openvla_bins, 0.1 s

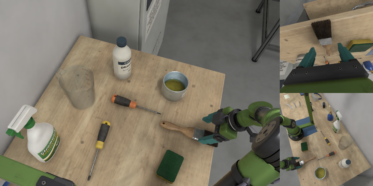R 231 131 838, -48 34 81, -31 80 -52, 74. Camera 1732, 4 -53 -85

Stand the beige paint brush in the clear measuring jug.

128 133 136 128 128 128 201
